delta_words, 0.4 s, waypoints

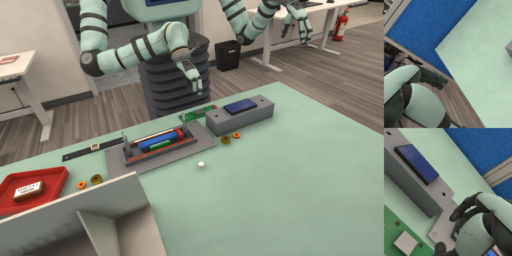R -22 353 659, -1 100 0, 42 0 -91, 23, tips 13 15 90, 13 64 91, 5 37 62. L 337 239 800, 0 100 0, -40 0 92, 81, tips 13 10 103, 18 -89 104, 3 -90 105. Base. Camera 1293, -5 60 80, 100 9 0

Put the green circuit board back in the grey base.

R right 9 down 66 away 14 tipright 1 open 1t501499500i500500500m500500500 L right 0 tipaway 0 B500500500
